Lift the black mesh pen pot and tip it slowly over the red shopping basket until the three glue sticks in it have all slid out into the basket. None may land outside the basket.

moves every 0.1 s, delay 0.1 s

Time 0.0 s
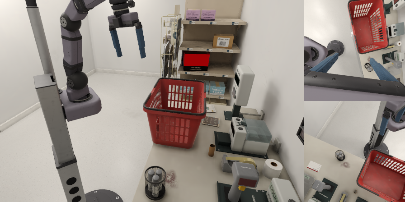C527 R478551459517599503581488443128e406516487

hold
R501502497500501500500
R501504493501502499500
R503509485501504498500
R505514476502506496500
R506521468503509495500
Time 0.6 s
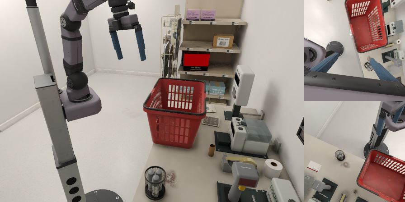C527 R479554454519598503578487439128e406516487

R506526461504513494500
R507529459505515492500
R506529460505516491500
R505529461504516492500
R505529463504516492500
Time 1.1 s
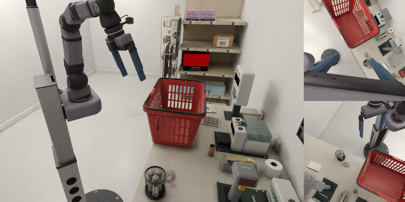C527 R483568434533594506559484420128e406516483

R506530464505516491500
R506530465505516491500
R505530466505516492500
R505531466504516492500
R505532466504516492500
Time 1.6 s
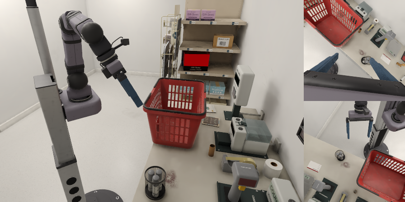C527 R485584414548588503530487406128e408517477

R505533466505516491500
R506535465505516491500
R507538464504516492500
R508540465504515493500
R509541466504513493500
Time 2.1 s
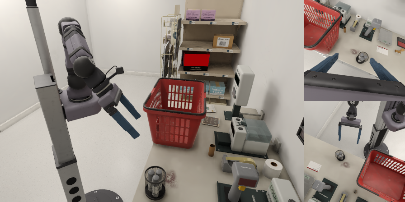C527 R488604395560580494499494400128e412521465

R510543468503511494500
R512544471502509495500
R513540477501507496500
R513535484500504497500
R512525490
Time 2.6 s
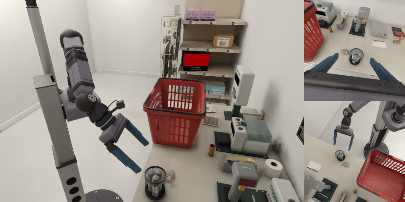C527 R494627380565575488481500402128e419532449

R509517495
R506509499
hold
hold
hold
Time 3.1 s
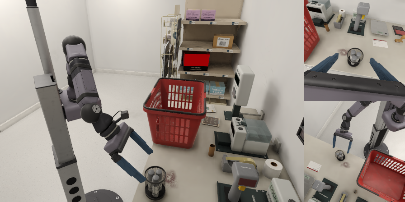C527 R497633379566574487481500402128e422537444

R501501500
R503505499
R506511498
R510519496501501500500
R514526495
R515528495
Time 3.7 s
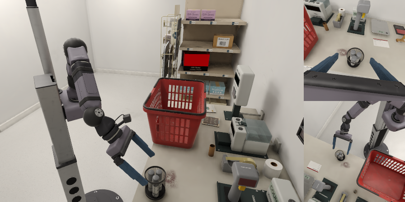C527 R499638378566574487481500402128e424540441

R515527495
R513524496
R511522497
R510519498
R510516498
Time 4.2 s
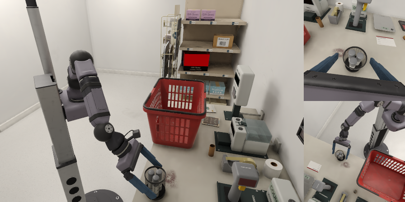C527 R506652376566574487481501402128e430550436

R508513498
R505511498
hold
R501502500
hold
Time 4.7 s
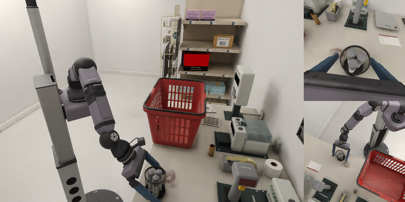C527 R510659375566574487481501402128e433556433

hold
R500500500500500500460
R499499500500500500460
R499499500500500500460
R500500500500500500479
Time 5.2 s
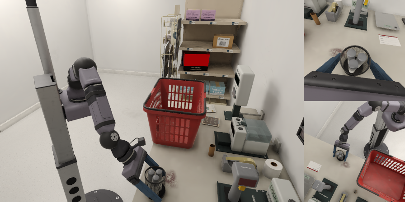C527 R510659375566574487480500402092e433556434

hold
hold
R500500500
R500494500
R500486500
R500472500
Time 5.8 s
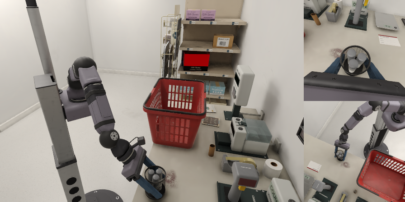C527 R510657375566574487480500402077e433555434

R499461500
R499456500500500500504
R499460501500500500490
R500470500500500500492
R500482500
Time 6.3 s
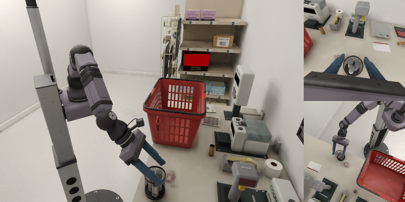C527 R510637375566574486480500402078e430545440

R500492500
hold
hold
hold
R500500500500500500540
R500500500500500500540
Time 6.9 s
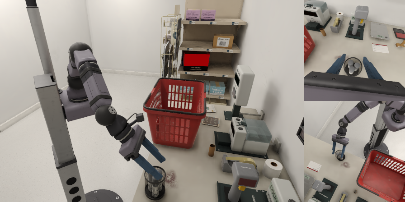C527 R510634375566574487480500402071e429543441

R500500500500500500540
R500500500500500500521
hold
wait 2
R500503500
R500508500
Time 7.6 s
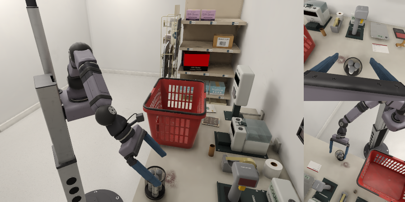C527 R510633375566574487480500402128e429543441

R500516500
R500524500
R500528500
R500528500
R500525500
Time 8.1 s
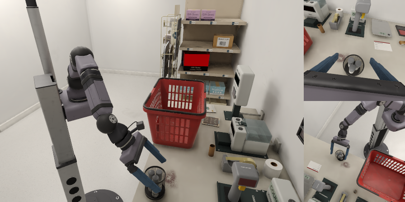C527 R510643375566574487480500402128e430547438

R500521500
R501519500
R501518500
R500515500
R500512500
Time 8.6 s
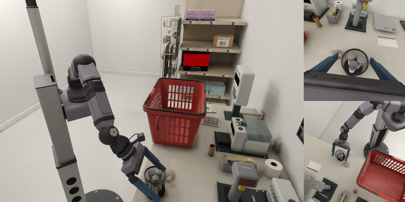C527 R510655375566574487480500402128e433553435

R500507499
hold
hold
R500500500500500500460
R500500500500500500460
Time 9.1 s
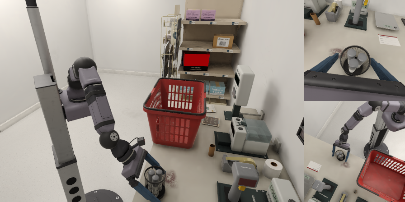C527 R510658375566574487480500402128e433556434

R500500500500500500460
R500500500500500500482
hold
hold
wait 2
R500494501
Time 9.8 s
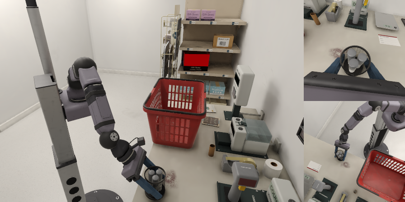C527 R510658375566574487480500402077e433556434

R500486501
R500472500
R499461500
R498456500
R499458501
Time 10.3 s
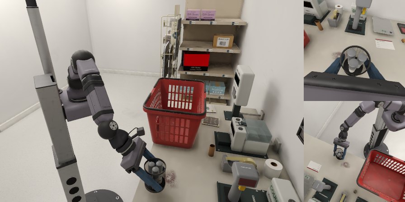C527 R510645375566574487480500402077e431549437

R500468500
R500480500
R500491500500499500500
hold
hold
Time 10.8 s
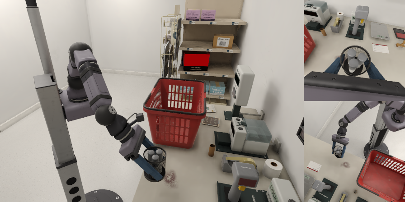C527 R510633375566574487481500402077e429543441

hold
R501494503
R502488507500499500500
R504480513500497501500
R506473518500494501500
R508463523500492500500
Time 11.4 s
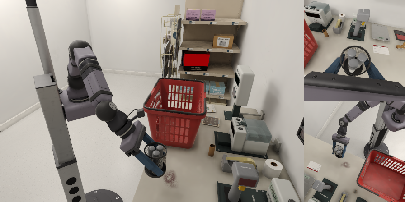C527 R511629378566574488483500402077e428540443

R509457528500490500500
R510453531500489500500
R511454532500488500500
R512457534500486500500
R513461539500485500500
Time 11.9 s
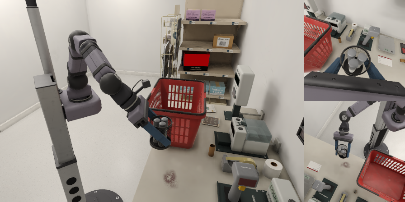C527 R516606393567574500501500400077e426532452

R515467544500483500500
R516473547500482500500
R517480549501481500500
R517486550501481500500
R516493549500481500500
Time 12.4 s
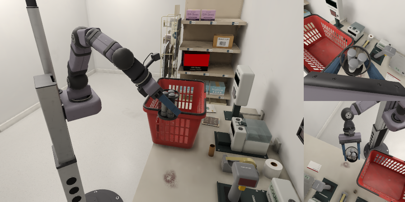C527 R525590417563574521532500405077e428530458

R515497547499481500500
R514500544497481500500
R513502540495482500500
R511502535493484501500
R509502530490485502500
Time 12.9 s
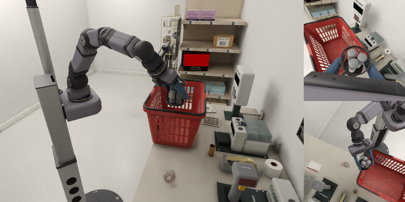C527 R533589441552576538563496422077e436532461

R507502525488486503500
R506503521487487503500
R506502518487488503500
R505502515486489504500
R504503513486490505500
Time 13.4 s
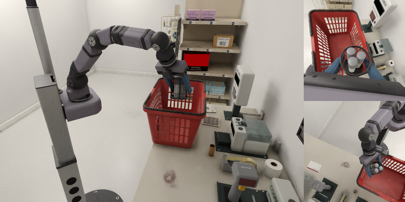C527 R537590455539587532581485443077e442533468

R503503511485490505500
R502504509485491505500
R502504507485492505500
R501504504484493505500
R501504502484494505500
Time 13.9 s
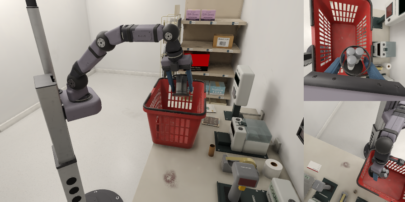C527 R539593461526596512591480464077e448536475

R500504500483495505500
R499505498483496505500
R499505497482498504500
R500504496482499503500
R500503495482500501500
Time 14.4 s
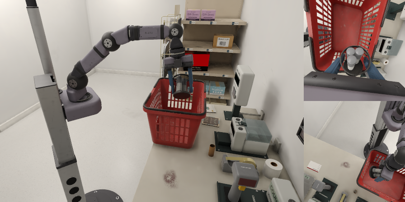C527 R539596460517597483595479478077e452538483

R499504495482500501500
R499503495483500501500
R500502496483500501500
R500502496484500501500
R499502496484500501500
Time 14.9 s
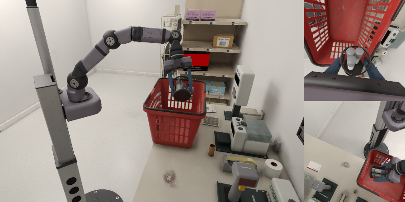C527 R539598458515587453596475486077e451537491

R499501496484500501500
R500500497485500501500
R500500497486500501500
R500499497487500500500
R499499498488500500500
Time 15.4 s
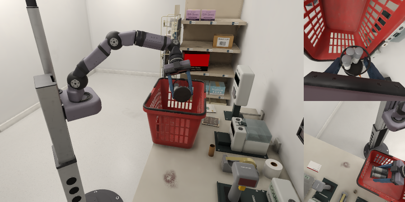C527 R539599456514570430596474493077e453539497

R499499498488500501500
R500499499489500501500
R500498499490500501500
R499498498491500501500
R499498498491500500500
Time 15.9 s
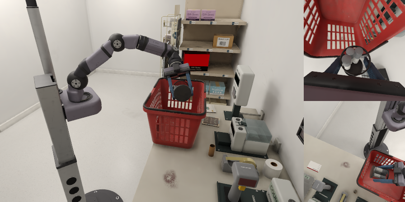C527 R539598455514554417597474499077e456542501

R500498499492501500500
R500497500492501501500
R500497500492500501500
R499497499492499500500
R499497499492500500500
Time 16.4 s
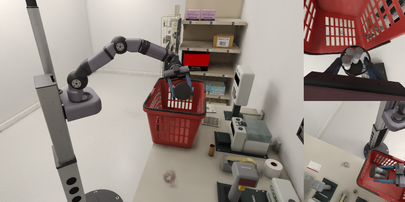C527 R539597454513541410597475503077e458546503

R500497499492500501500
R501498499492500501500
R500498500492500500500
R499497500492500500500
R499497500492500501500
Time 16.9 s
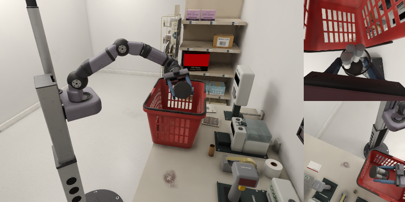C527 R539596454513527405597476506077e460550505

R500498500494500500500
R500499500495500500500
hold
hold
hold
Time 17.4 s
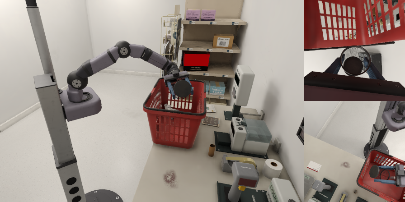C527 R538595454513517402597478509077e461552506

hold
hold
hold
hold
hold
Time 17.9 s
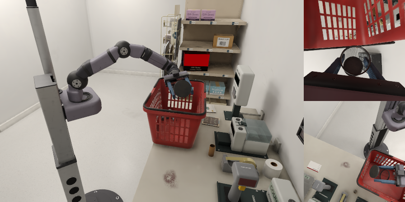C527 R538595454513517402597478509077e461552506

hold
hold
hold
hold
hold
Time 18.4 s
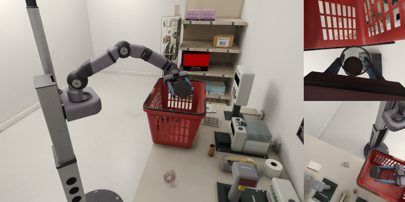C527 R538595454513517402597478509077e461552506

hold
R499498498501501499500
R498497496503502497500
R497495493505503495500
R495493490507503493500
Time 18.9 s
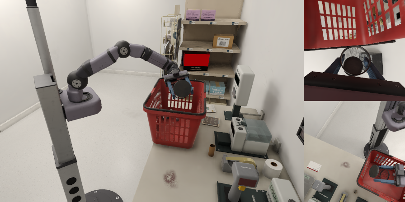C527 R538595453512519403597476507077e461552506

R494490487510505490500
R492489484512506489500
R491489482512506488500
R491491481512506488500
R491491481512507488500
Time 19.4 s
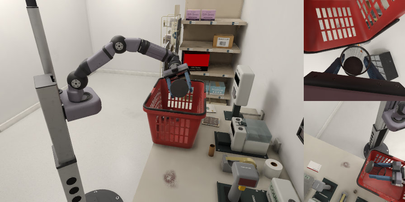C527 R535590446508535407591459492077e457544500

R491492480513507487500
R491494479513506487500
R491495478512506488500
R491496478512507488500
R491498478513507488500
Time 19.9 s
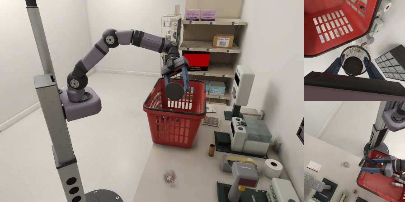C527 R530586434507554416577444470077e450535492

R491500477513506488500
R490500477512506487500
R490501477512507487500
R491502477512507488500
R491504476512506488500
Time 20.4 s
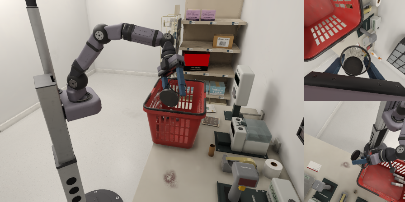C527 R525586422512571430557438447077e441529484

R491505476512506487500
R491507476513506487500
R491509476513506488500
R492512477513507488500
R493515478512507488500
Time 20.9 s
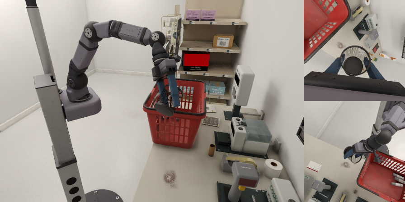C527 R520589409522582447536442427077e434526476

R493517478512506488500
R492520479512506487500
R493523480513506487500
R494524482513506488500
R496527483512506488500
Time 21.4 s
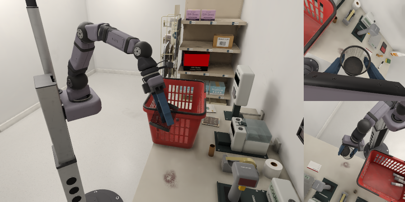C527 R517599397536586463513456411077e430526468

R496529484512507487500
R496531485513507487500
R496532484513506487500
R496536483512506487500
R496537482512507487500
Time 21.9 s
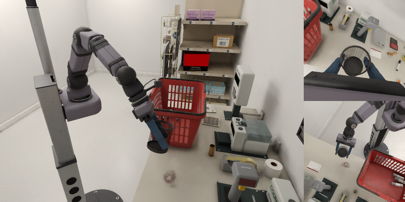C527 R514615388552583478494478403077e429531457

R495540481512506488500
R495543480510505489500
R495545482506504492500
R496543486503502496500
R497536492
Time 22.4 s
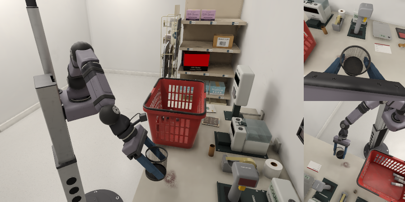C527 R511638377565575487481499402077e430544441

R499529496
R500523498
R500517499
R500513500
R499511500
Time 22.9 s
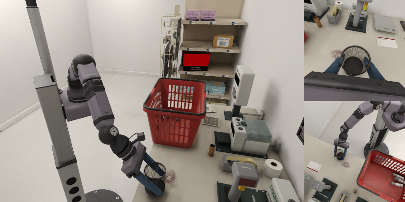C527 R510654375566574487481500402077e432553435

R500508500
R500505500500501499500
R500504500
R499504500500500500500
R500502500
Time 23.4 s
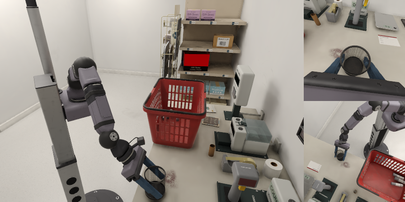C527 R510658375566574487480500402077e433556434

hold
hold
R500501500500500500540
R500501500500500500540
R500501500500500500540
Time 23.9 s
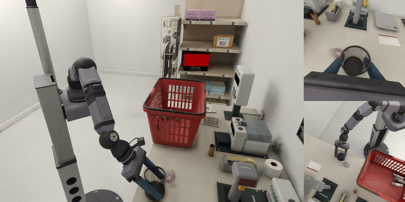C527 R510659375566574487481500402095e433556433

R500500500500500500518
hold
hold
R499497500
R495492501
R488482503
